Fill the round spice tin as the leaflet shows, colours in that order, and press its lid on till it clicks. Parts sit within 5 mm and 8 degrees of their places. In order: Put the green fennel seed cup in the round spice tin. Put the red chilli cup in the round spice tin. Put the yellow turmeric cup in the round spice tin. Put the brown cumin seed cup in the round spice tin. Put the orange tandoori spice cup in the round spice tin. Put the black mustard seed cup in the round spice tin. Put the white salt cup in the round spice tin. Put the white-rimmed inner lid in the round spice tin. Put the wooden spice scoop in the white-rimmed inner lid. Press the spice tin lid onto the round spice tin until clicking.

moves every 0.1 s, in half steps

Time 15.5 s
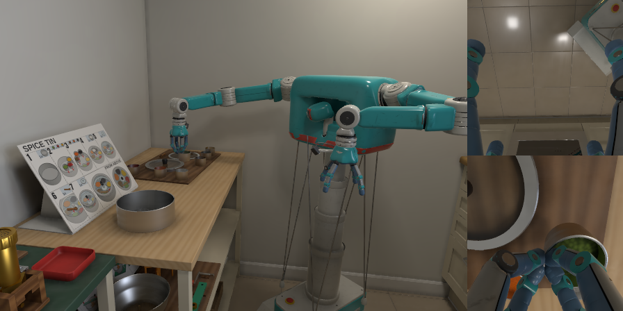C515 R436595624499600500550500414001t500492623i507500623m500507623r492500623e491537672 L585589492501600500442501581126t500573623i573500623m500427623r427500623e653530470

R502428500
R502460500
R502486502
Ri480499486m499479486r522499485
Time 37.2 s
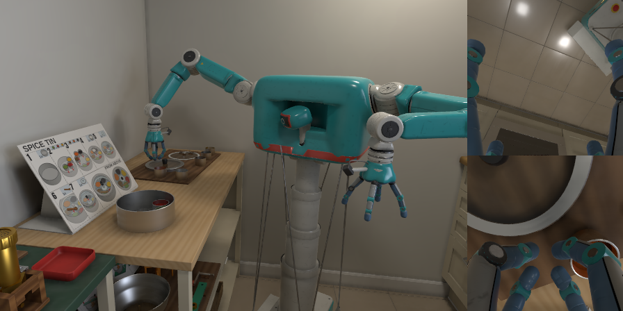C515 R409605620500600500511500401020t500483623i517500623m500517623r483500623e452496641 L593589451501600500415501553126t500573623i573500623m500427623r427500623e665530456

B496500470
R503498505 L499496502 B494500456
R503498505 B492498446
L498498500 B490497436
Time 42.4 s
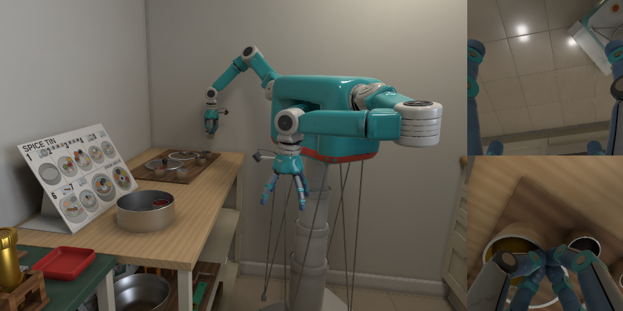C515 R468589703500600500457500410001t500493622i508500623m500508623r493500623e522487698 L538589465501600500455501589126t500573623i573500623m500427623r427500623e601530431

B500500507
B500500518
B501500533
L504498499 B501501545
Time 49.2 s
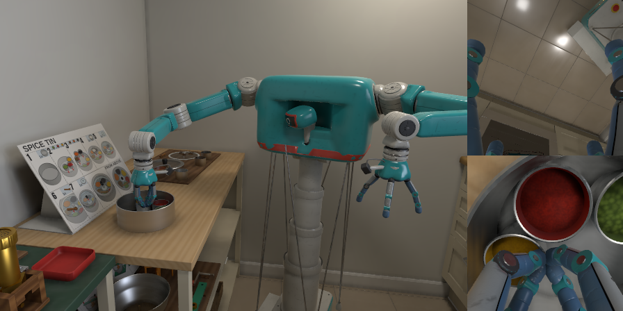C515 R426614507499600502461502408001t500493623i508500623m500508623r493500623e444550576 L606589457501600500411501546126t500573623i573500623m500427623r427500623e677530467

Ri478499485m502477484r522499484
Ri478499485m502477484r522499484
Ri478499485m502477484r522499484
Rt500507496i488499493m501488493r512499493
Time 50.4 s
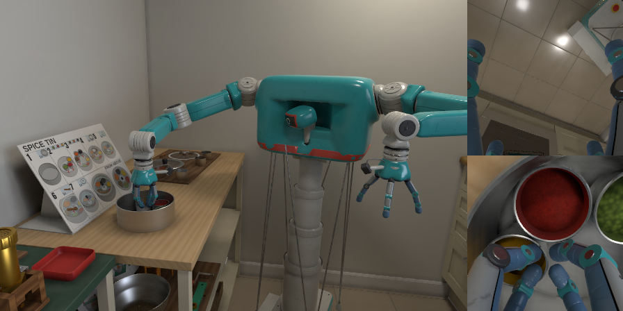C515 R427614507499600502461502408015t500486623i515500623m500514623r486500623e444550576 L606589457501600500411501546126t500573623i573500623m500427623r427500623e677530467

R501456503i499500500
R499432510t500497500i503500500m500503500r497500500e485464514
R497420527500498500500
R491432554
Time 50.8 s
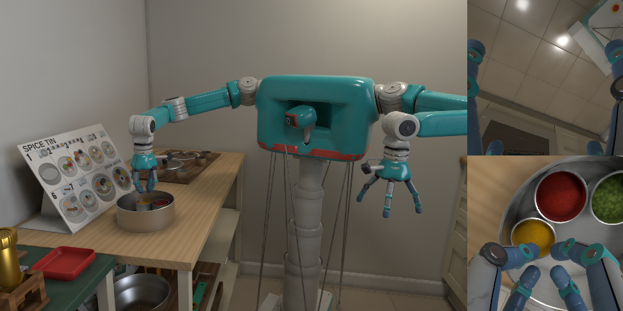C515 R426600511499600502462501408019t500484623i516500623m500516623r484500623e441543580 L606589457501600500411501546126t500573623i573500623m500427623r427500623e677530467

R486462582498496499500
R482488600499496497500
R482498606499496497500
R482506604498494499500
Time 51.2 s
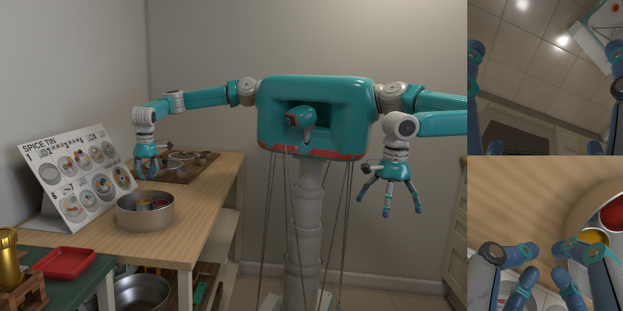C515 R422598532499600501464500407020t500483623i517500623m500517623r483500623e437538600 L606589457501600500411501546126t500573623i573500623m500427623r427500623e676530467

R482516604498494499500
R483524590
R487530567501498498500
R494524540
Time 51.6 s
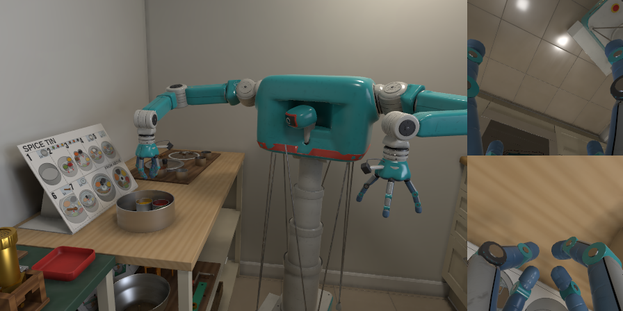C515 R419604549500600500467500406021t500483623i517500623m500517623r483500623e438533617 L606589457501600500411501546126t500573623i573500623m500427623r427500623e676530467

R498512516
hold
R501498503
hold
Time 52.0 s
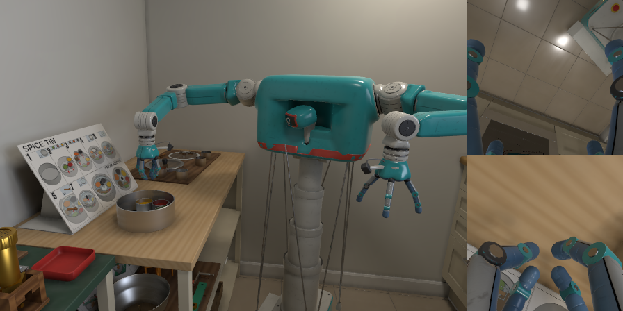C515 R419604550500600500467500406021t500483623i517500623m500517623r483500623e438533618 L606589457501600500411501546126t500573623i573500623m500427623r427500623e677530467

B498500496
B490500486
B480500473
R503494509 B471500463
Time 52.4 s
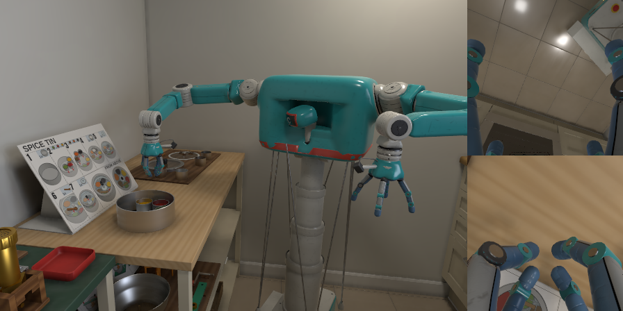C515 R420605561500600501462501407021t500483623i517500623m500517623r483500623e443533629 L603589459501600501414500550126t500573623i573500623m500427623r427500623e674530466

R502494507 L503494505 B463499451
B456498438
R500498502 L498498500 B452498427
R501498504 L500498502 B450497418
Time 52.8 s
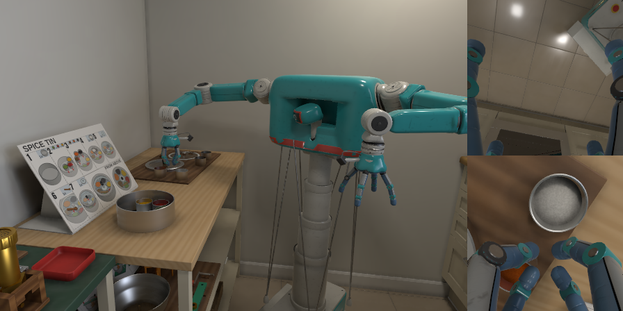C515 R433604605500600500448501415021t500483623i517500623m500517623r483500623e463533662 L596589474501600500423500564126t500573623i573500623m500427623r427500623e668530469

B451496413
R502498500 L500498500 B453496410
R500498500500502500500 B458495411
B465494418
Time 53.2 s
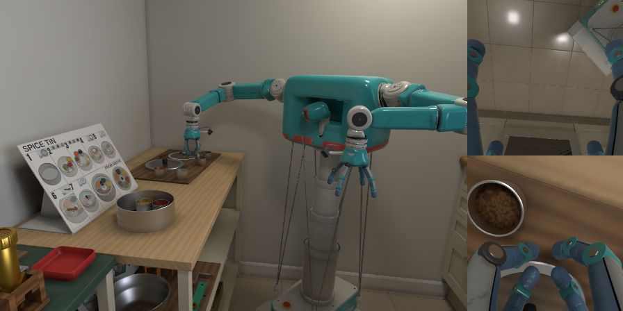C515 R451604645500600500434500425021t500483623i517500623m500517623r483500623e491533697 L591589489501600500434501575126t500573623i573500623m500427623r427500623e661530472

R498498498 B474493431
R496500496 B484492444
R496500496 L500500498
R498500496
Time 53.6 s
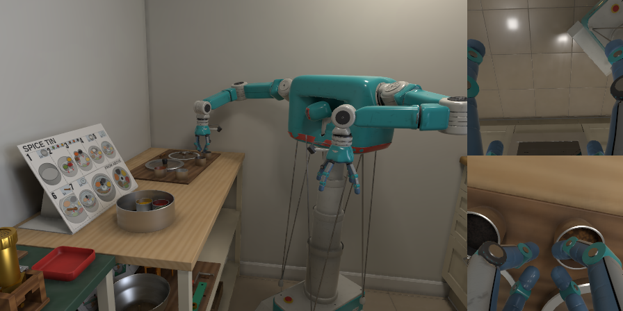C515 R460604665500600500426500433021t500483623i517500623m500517623r483500623e508533715 L582589495501600500443501582126t500573623i573500623m500427623r427500623e650530471

R499498496500498500500
R501496496 L506498497
hold
hold
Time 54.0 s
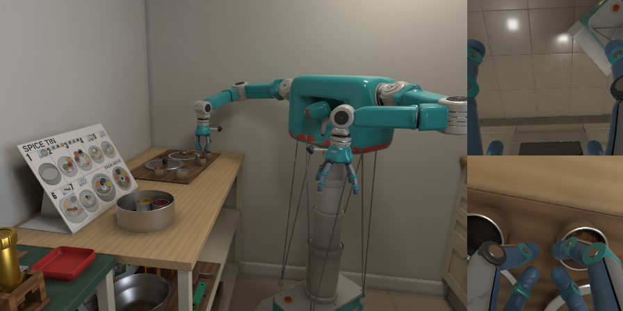C515 R460604665500600500426500432021t500483623i517500623m500517623r483500623e509533716 L582589494501600500443501582126t500573623i573500623m500427623r427500623e649530470

R500498500 L498498500
hold
hold
R496504486 B500500500
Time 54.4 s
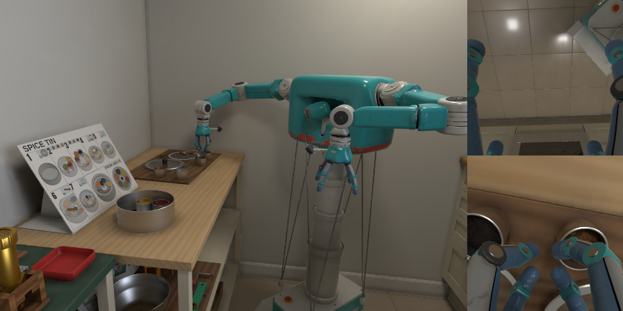C515 R460604665500600500426500432021t500483623i517500623m500517623r483500623e509533716 L582589494501600500443501582126t500573623i573500623m500427623r427500623e649530470

R490512473
R490524477
R497532490t500503500i497500500m500496500r504500500
R502530498t500504500i496500500m500495500
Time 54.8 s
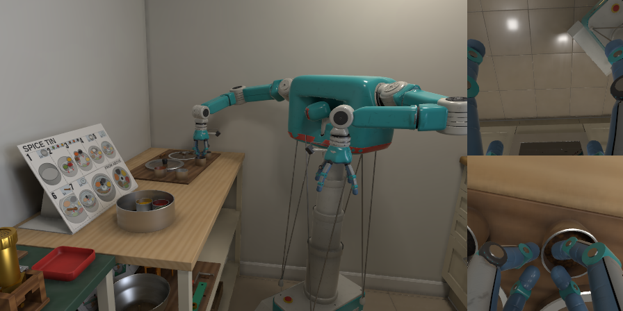C515 R458611661500600500426500432018t500484623i517500623m500516623r484500623e507538712 L581589494501600500443501582126t500573623i573500623m500427623r427500623e649530470

R502522502t500504500m500495500r505500500
R500510502t500504500i496500500m500495500r505500500
R500502500t500504500i496500500m500495500r505500500
Rt500504500i496500500m500495500r505500500
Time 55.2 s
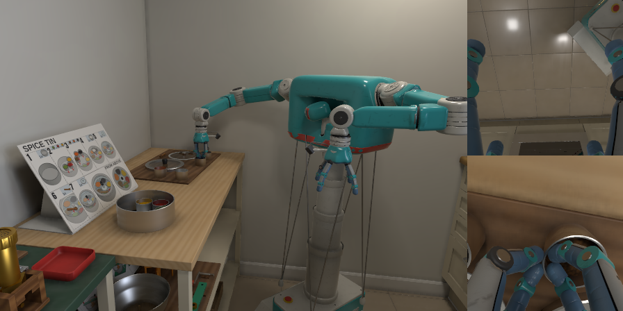C515 R458613661500600500426500432008t500489623i512500623m500511624r489500623e507540711 L581589494501600500443501582126t500573623i573500623m500427623r427500623e649530470

Rt500504500i495500500m500494500r505500500
Rt500499500i495500500m500494499r500500499
Ri495500500m500493499r500500499
Ri494500500
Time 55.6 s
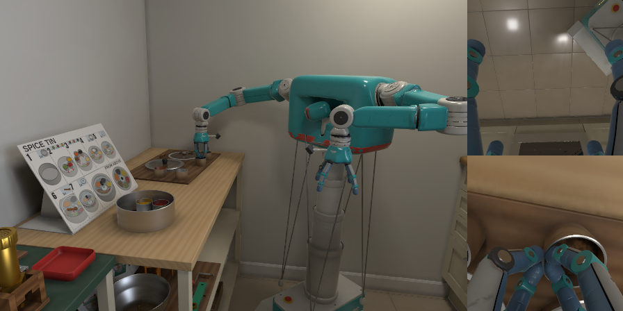C515 R458613661500600500426500432006t500488623i509500624m500508625r489500624e507540711 L581589494501600500443501582126t500573623i573500623m500427623r427500623e649530470

Rt500501499i495500499m500496498r502500499
Rt500508497i490500494m500489493r511500495
Rt500513493i482500487m500480486r519500489
Rt500516490i477500482m500475481r524500484
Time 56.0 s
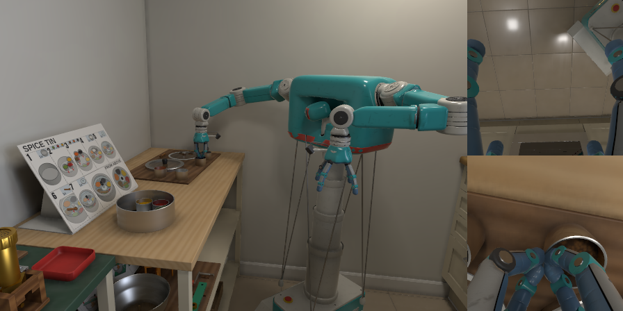C515 R458613661500600500426500432001t500491622i507500623m500506624r491500623e507540711 L581589494501600500443501582126t500573623i573500623m500427623r427500623e649530470

Rt500514491m500476482
R502494502i479500485m500477483r522500485
R502476502
R500450500
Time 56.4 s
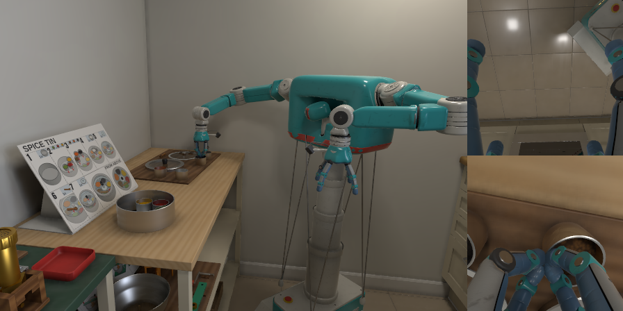C515 R458610661500600500426500432000t500492622i506500623m500506623r492500623e507539712 L581589494501600500443501582126t500573623i573500623m500427623r427500623e649530470

R500422500
R502404500
R502410500
R500430502
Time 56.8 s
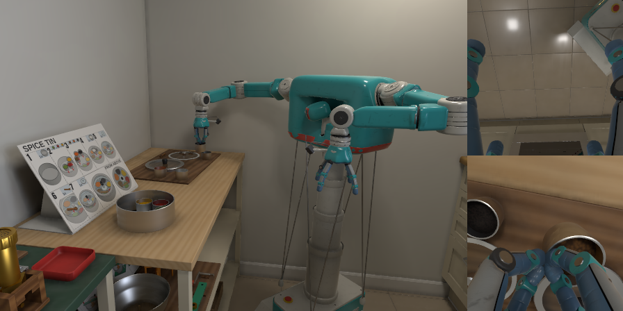C515 R458592661500600500426500432000t500492622i506500623m500506623r492500623e507530714 L581589494501600500443501582126t500573623i573500623m500427623r427500623e649530470

R500460502
hold
hold
hold
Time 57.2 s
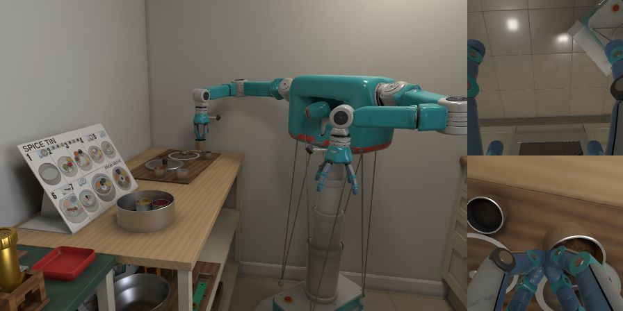C515 R458589661500600500426500432000t500492622i506500623m500506623r492500623e507528714 L581589494501600500443501582126t500573623i573500623m500427623r427500623e649530470

hold
B501500501
B505500507
Rt500512493i479501485r522501486 B513500520
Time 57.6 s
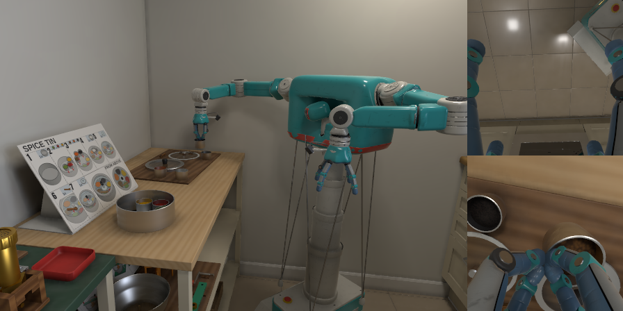C515 R457589659500600500427500432000t500492622i506500623m500506623r492500623e507528713 L581589493501600500443501582126t500573623i573500623m500427623r427500623e648530470

R497498496 B522501538
Ri479501484r522501485 L499500496 B530502554
R499498494i479501484r521501485 B537503567
R500498498500498500500i478501484r521501485 L502498500 B543505574
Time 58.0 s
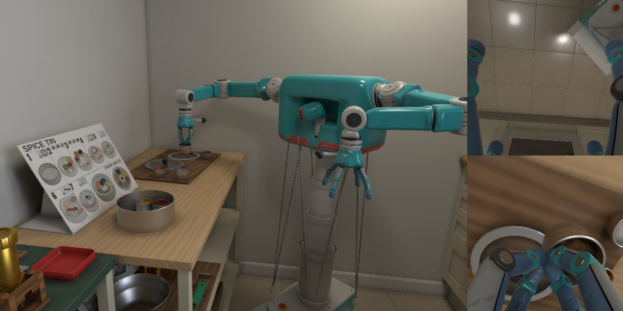C515 R440589627500600500438500422000t500492622i506500623m500506623r492500622e484529692 L588589482501600500431501573126t500573623i573500623m500427623r427500623e655530468

Ri479501485r521501486 B547507576
R500498496i479501485r521501486 B548509573
Ri479501485r521501486 B548510567
Ri478502485r521501486 L502498500 B546512551
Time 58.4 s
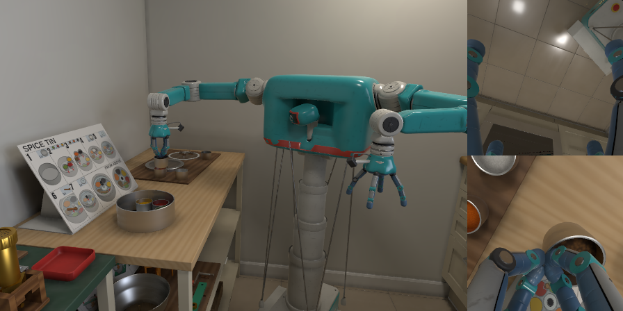C515 R425589575500600500459500409000t500492622i506500623m500506623r492500622e450529643 L602589469501600500416501555126t500573623i573500623m500427623r427500623e674530472

Ri478502485r521501486 B542513538
Ri478502485r521502486 B536515531
R501496504i478502484r521502486 B527516520
Ri478502484r521502486 B517517506
